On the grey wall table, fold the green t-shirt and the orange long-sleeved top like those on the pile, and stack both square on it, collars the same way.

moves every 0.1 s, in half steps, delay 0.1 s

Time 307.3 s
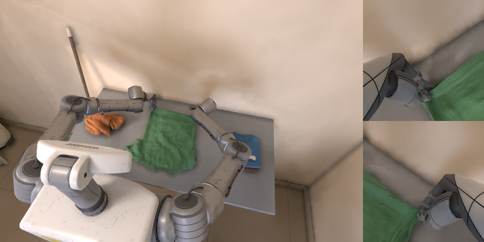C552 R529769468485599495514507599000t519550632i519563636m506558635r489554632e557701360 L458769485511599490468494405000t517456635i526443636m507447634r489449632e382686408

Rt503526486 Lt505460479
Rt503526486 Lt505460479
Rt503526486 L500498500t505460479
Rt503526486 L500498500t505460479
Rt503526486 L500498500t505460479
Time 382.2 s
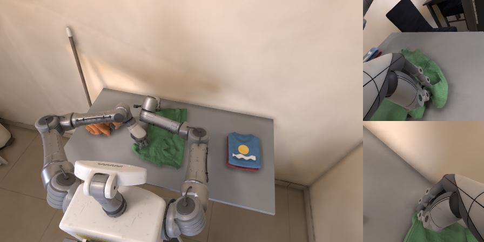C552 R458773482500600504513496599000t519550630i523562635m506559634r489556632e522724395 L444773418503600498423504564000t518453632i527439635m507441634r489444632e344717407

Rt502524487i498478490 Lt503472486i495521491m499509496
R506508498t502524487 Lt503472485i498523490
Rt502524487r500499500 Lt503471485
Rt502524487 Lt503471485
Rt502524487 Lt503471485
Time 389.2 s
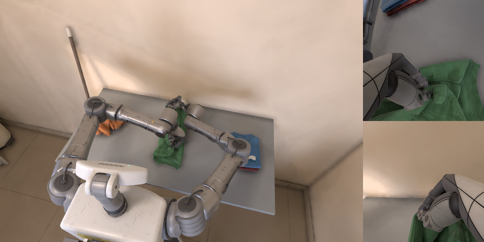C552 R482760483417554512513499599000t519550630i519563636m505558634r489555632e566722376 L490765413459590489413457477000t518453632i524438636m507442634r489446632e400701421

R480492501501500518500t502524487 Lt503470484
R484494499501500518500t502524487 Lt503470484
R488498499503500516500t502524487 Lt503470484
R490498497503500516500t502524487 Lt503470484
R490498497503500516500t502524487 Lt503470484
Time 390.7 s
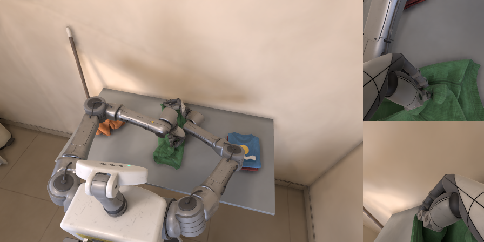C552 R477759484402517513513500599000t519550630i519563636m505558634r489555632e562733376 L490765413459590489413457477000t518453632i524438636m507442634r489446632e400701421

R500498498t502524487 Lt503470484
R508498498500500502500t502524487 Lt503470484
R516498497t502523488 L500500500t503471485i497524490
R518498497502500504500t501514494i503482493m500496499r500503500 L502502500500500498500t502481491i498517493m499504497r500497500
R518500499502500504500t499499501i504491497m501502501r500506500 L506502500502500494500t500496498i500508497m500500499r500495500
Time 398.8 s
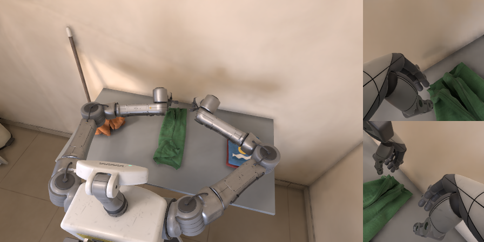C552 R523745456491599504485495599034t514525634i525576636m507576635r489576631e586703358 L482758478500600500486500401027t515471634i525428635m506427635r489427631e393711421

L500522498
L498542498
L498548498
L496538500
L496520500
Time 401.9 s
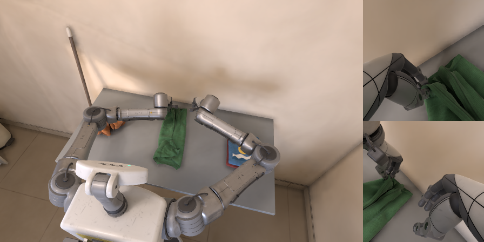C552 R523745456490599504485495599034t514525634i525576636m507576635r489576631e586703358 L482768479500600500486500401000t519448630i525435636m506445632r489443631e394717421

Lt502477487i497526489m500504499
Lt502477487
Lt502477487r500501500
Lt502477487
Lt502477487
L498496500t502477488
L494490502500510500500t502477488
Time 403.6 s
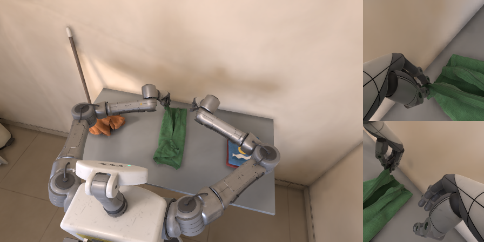C552 R523745456490599504485495599034t514525634i525576636m507576635r489576631e586703358 L476761483500600502445501416000t519446630i530436637m506448631r489446631e382711421

L482488507500532498500t502477487
L482488507500530498500t502477487e488482499
L482488507502530496500t502477487
L482492505502530496500t502477487
L480496505502530494500t502477487
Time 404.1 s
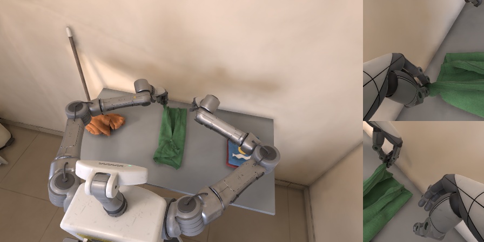C552 R523745456490599504485495599034t514525634i525576636m507576635r489576631e586703358 L472758486502600503424504435000t520446630i530436637m506449631r489447631e376707420

L482500505504528494500t502477487
L482500505504528492500t502477487
L482502503502528494500t502477487
L482500503502528494500t502477487i491526489
L482500505502528494500t502477487m500502499
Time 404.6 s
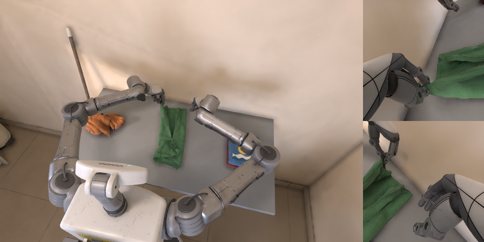C552 R523745456491599504485495599034t514525634i525576636m507576635r489576631e586703358 L467758488509599504409510460000t520445630i530436637m506449631r489447631e372709419

L482502505502528494500t502477487
L484504501502528492500t502477487
L486506501503526490500t502477487
L488508499503524490500t502477487m500502499
L490508499500522492500t502477487
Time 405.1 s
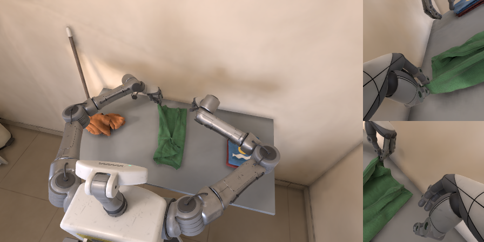C552 R523745456491599504485495599034t514525634i525576636m507576635r489576631e586703358 L464759489517599504403517481000t520445630i529436637m506449631r489447631e373713419

L492502500500514496500t502477487
Lt502477487
L498498496500500500500t502477486
Lt502477486m500502499r500501500
Lt502477486
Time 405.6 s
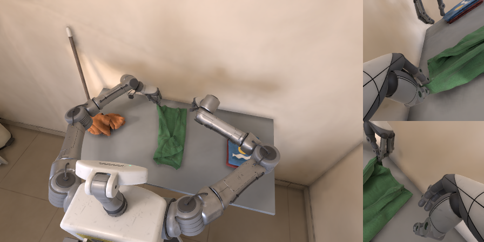C552 R523745456491599504485495599034t514525634i525576636m507576635r489576631e586703358 L463761489521598502403521492000t520445630i529436637m506449631r489447631e375716419

Lt502477486
Lt502477486
L500498498t502477486
Lt502477486
Lt502477486
Lt502477486
Lt502477486
Lt502477486
L494500498t502477486
L486508499500504500500t502477486
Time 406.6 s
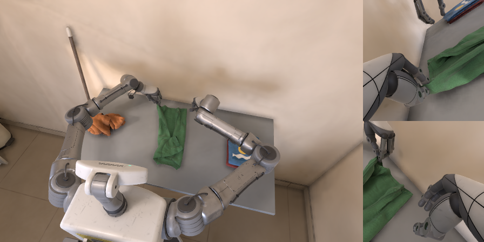C552 R523745456491599504485495599034t514525634i525576636m507576635r489576631e586703358 L463761489521598502403521492000t520445630i529436637m506449631r489448631e375716419

L478514501500508500500t502477486
L476518503500510500500t502477486
L476518503500510502500t502477486
L478520501500510506500t502477486
L486514499500510508500t502477486
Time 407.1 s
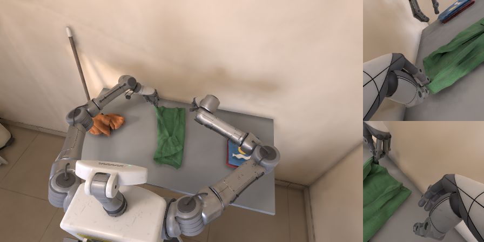C552 R523745456491599504485495599034t514525634i525576636m507576635r489576631e586703358 L458765490520598501402520498000t520445630i529436637m506449631r489448631e376718419

L500498496501508512500t502477486
L512482495501506516500t502477486
L516474495501504518500t502477486
L518474495501504518500t502477486e548464507
L524476493503504520500t502477486e554462507
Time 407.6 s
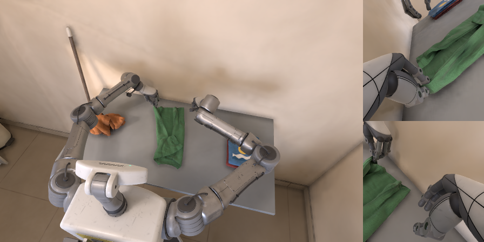C552 R523745456491599504485495599034t514525634i525576636m507576635r489576631e586703358 L459764490507600500400507505000t520445630i529436637m506450631r489448631e385712421

L528476494503504520500t502477486
L533478492503504520500t502477486
L534480494503504522500t502477486
L537488492503504522500t502477486
L537496492501504520500t502477486i491527488
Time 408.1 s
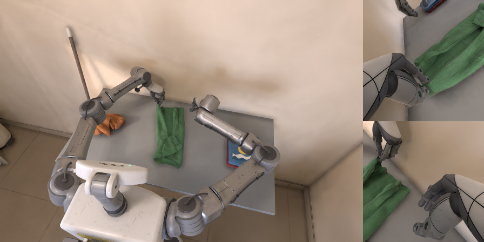C552 R523745456491599504485495599034t514525634i525576636m507576635r489576631e586703358 L465759490491600501401490508000t520445630i529436637m506450631r489448631e396705422

L537502492501502518500t502477486
L537504492503502518500t502477487
L533508492505502516500t502478487i490526489
L527510490503500514500t502478487
L513510489t502478487
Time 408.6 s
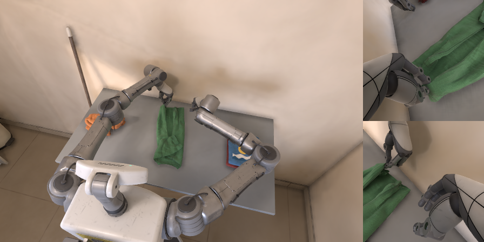C552 R523745456491599504485495599034t514525634i525576636m507576635r489576631e586703358 L475760489474597503404474510000t520444630i531437637m506450631r489448631e420702418

L503504488502500504500t502478487
Lt502478487i494530487
Lt502478487
Lt502478487
Lt502478487
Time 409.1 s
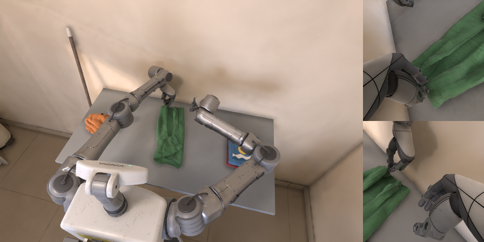C552 R523745456491599504485495599034t514525634i525576636m507576635r489576631e586703358 L477762489470595504405470510000t520444630i527434638m506450631r489448631e430701414

Lt502478487
Lt502478487
L494500492500498498500t502478487e490506503
L493508490499494490500t502478487e438520524
L489514487497492484500t502478487e408534529
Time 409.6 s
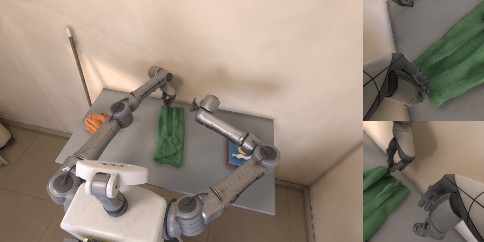C552 R523745456490599504485495599034t514525634i525576636m507576635r489576631e586703358 L478762489471596504405471509000t520444630i527434638m506450631r489448631e424703417

L485518489497490482500t502478487
L491518489499488480500t502478487
L497526488499488480500t502478487
L499526490499492480500t502479488i494529488
L498516494499496484500t500491495i496521492m501496502r499496501
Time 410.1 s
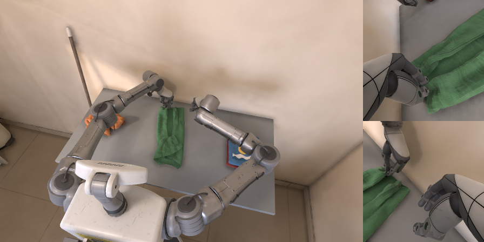C552 R523745456490599504485495599034t514525634i525576636m507576635r489576631e587703358 L477768487486599500401486500000t520444630i527434638m506450631r489448631e404712421

L500506494499498488500t498505502i497512496m501493504r500494500
L504498494501496490500t497517505i497503498m501489504r500489500
L508496492501496490500i497506497m500492503r500494500
L512494493501496490500t497519503i498502497m500490502r500494500
L516494493501496490500t498510501i499503498m500495501r500499500
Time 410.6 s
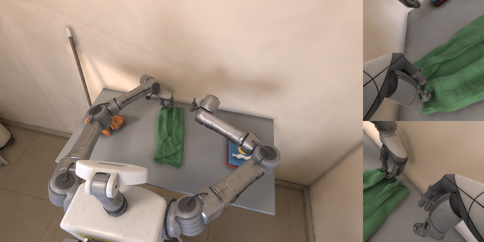C552 R523745456490599504485495599034t514525634i525576636m507576635r489576631e586703358 L479769486496600500400496497001t517457634i525437636m506441634r489439631e400715421

L518490493501494490500t499505500i499497500m500494501r500496500
L517480491501492490500t499503500i500493501m500494500r500494500
L509458488500486492500t499505500i501489501m500491500r500491500
L495442486500478494500t499507500i501489501m500491500r500490500
L467444484500470496500e428476502
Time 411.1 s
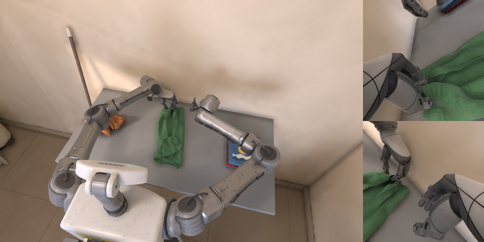C552 R523745456490599504485495599034t514525634i525576636m507576635r489576631e586703358 L484763484504600500401504488022t515469635i525431635m506430635r489430631e393714421

L445454483500466498500
L435458480500464498500
L435460480500464498500
L435460480500464498500
L435464480500466498500
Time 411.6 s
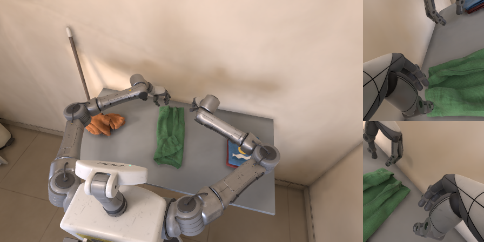C552 R523745456490599504485495599034t514525634i525576636m507576635r489576631e586703358 L470752480506600503410506458031t515473635i525426636m506425636r489425631e369709418

L433472478500466498500
L429480476498468500500
L427484474498468500500
L429484474498468500500
L429484476498468500500
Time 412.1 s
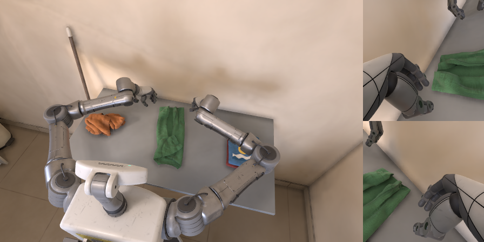C552 R523745456490599504485495599034t514525634i525576636m507576635r489576631e586703358 L451745474506600505427508432031t515473635i525425636m506425636r489425631e351707412

L439484478500474500500
L465490486500484502500
L488496493
hold
hold
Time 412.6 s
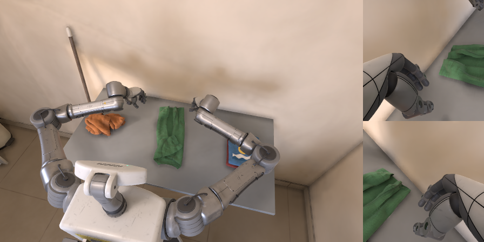C552 R523745456491599504485495599034t514525634i525576636m507576635r489576631e586703358 L441743471505600506439507421031t515473635i525425636m506425636r489425631e344706408

B499500500
B491501499
B479501498
B465502498
B454503497
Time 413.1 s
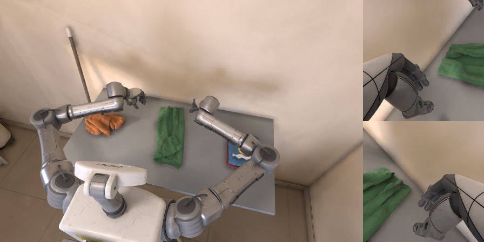C552 R522745451490599503486495599034t514525634i525576636m507576635r489576631e585703349 L441744467504600505438506422031t515473635i525425636m506425636r489425631e342705401

B445504496
L498498498 B439504496
B435504496
B435504495
B439504495
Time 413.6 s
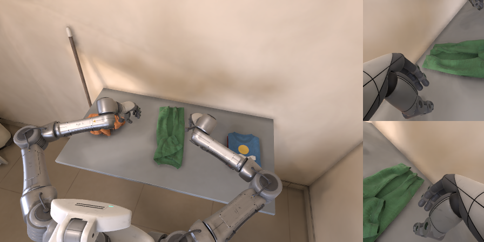C552 R517745423491599504487495599034t514525634i525576636m507576635r489576631e579703324 L435743439504600505437507422031t515473635i525425636m506425636r489425631e337706378

B445503496
B453503497
B464502498
B477502498
hold
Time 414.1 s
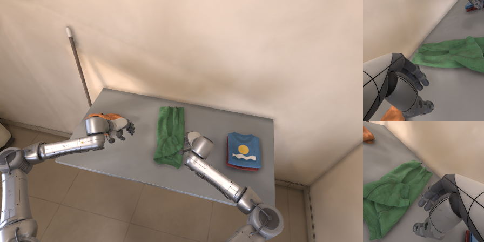C552 R511744395491599505488494599034t514525634i525576636m507576635r489576631e572703296 L430743413504600506436507423031t515473635i525425636m506425636r489425631e332706353

hold
hold
R500494498 L500494496 B499500500
R498474492e500482502 L498474492e502482500
R497458490e498466504 L496458492e504466502
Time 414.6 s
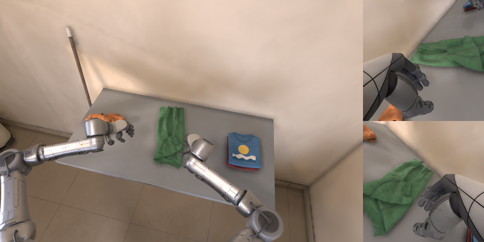C552 R511745394491599504488495599034t514525634i525576636m507576635r489576631e571702293 L430743411504600505436507423031t515473635i525425636m506425636r489425631e331704351

R498450496e498458504 L498450496e506456502
R500454500e496460506 L500456500e506460502
R500458502e498460504 L500458500e504458500
R500472498e498470504 L498472498e504472502
L498486496
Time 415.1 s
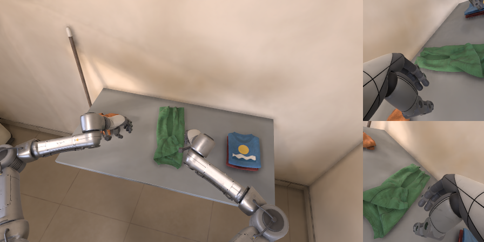C552 R511734393491599504488495599034t514525634i525576636m507576635r489576631e571692293 L430732411504600505436507423031t515473635i525425636m506425636r489425631e331695351

hold
hold
hold
hold
R492514504500504500500t500501500i500499500m500499500r500499500 L530516496498494498500i500501500m500501500r500501500
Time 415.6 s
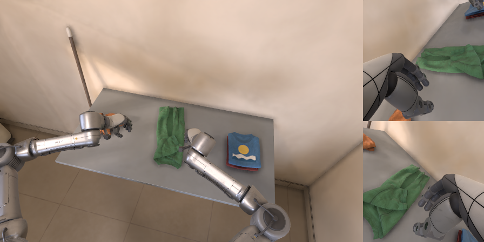C552 R511732393491599504488495599034t514525634i525576636m507576635r489576631e571691293 L430731411504600505436507423031t515473635i525425636m506425636r489425631e331693351

R483534509500506500500t500502500i500498500m500498500r500498500 L560536494496488498500t500499500i500502500m500502500r500502500
R483546513500508500500t500505499 L579550493496486498500
R483546513500508500500t501510498i500495499m500497499r500497500 L576548494498486498500t500497500i500502500m500502500
R481542511500510500500t500501500i500499500m500499500r500498500 L575546490498486496500r500502500
R479540511500510500500t500505499i500496499m500498499r500498500 L573542490496484496500t500498500i500502500m500502500
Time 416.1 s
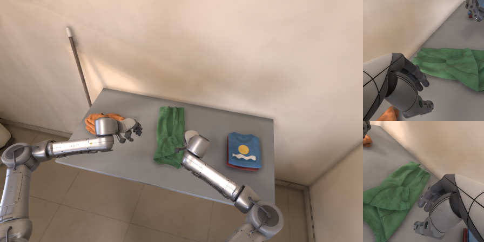C552 R508741396491599504494495600027t515530634i525573635m507574635r489574631e569696297 L444740410506600503443505418028t515472635i525427636m506427636r489426631e343701356

R481542511498508500500t499497501i500500501m500499500 L573544490496484496500t500499500r500502500
R481542511498508500500t500501500i500499500r500498500 L575546492496486496500t500498500i500502500m500502500e578534511
R481542513500508500500t500510498i499494499m500497500 L575546492498486496500r500502500
R481544511500508500500t500501501i500497500m500498501r500497500 L569546492498486498500t500497500i500502500m500502500
R486552505t500499500i500499500m500500501 L545554493r500502500
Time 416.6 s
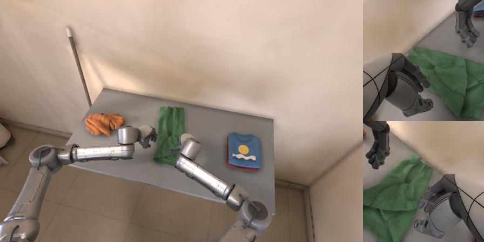C552 R503752399491600504502497600021t516533634i525570635m507572635r489571631e563704302 L464752409509600500455504411023t515469635i525430636m506430636r489429631e362711359

R490558501t500504499i500497499m500498499r500498500 L520560495t500498500i500502500m500502500
R490564499t500499500i500499500m500497499 L506564496500500498500m500502500r500502500
R490560499t500504499i500498499m500498499e486536503 L502560496e509534490
R494538500t500509497i500496499m500497499e490520503 L502536496
Rt501516495i499492498m500496499 L500512498
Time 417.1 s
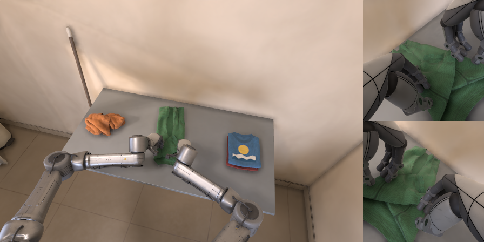C552 R500768401491600503504497600015t516536633i525566635m506568635r489568631e560714303 L471768408509600499459503409018t516466635i525432636m506433636r489432631e370720358

Rt501512496i499494498m500497499r500496500
Rt499505498r500495500 L496498498
Rt497486505i501507503m500502502r499500500
Ri501507503r500503500
Rr500503500
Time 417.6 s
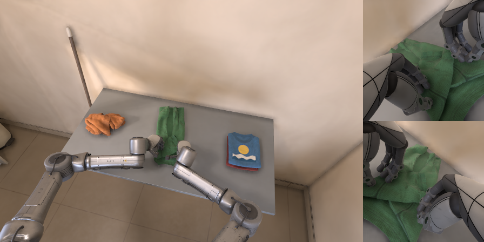C552 R500770401491600504504497600001t518546631i524562633m506565634r489565631e559715303 L471770408509600499459503409018t516466635i525432636m506433635r489432631e370721357

Rt499495501m500501500
hold
hold
R498500498 L498500498
R498502498
R498502498 L500500498
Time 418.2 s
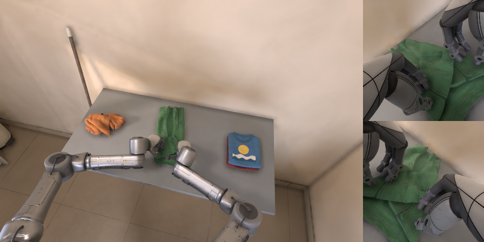C552 R500770401491600504504497600017t516534635i525567636m507567635r489568631e559715303 L471770408509600499459503409018t516466635i525432636m506433635r489432631e370721357

R498502498 L500500498
R498502498
R498504498 L498500498
hold
hold
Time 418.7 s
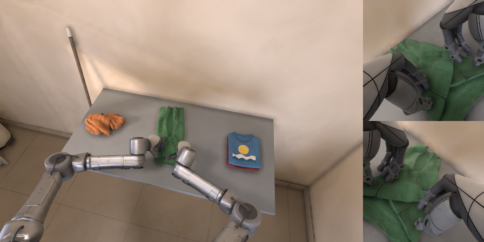C552 R500771401491600504504497600017t516534635i525567636m507567635r489568631e559716303 L471770408509600499459503409018t516466635i525432636m506433635r489432631e370721357

R498500498
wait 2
R498500500 Lm501499500
Li500501500
Li500501499
R498500496 L498500496
R493500488 L493500488
R489502479m500500501 L487500479m499500500
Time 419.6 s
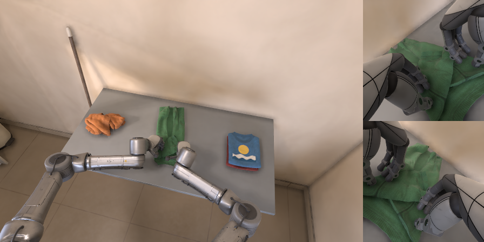C552 R500772400491600504504497600017t516534634i525568636m507567635r489568631e559716302 L471771407509600499459503409017t516466635i525433635m507432635r489432631e369722357

R487502475t500499500 L485498475
R487502475 L488500473
R485502475 L488502473i500500501
R486502473 L487504475
R486504473 L485504475m500501500
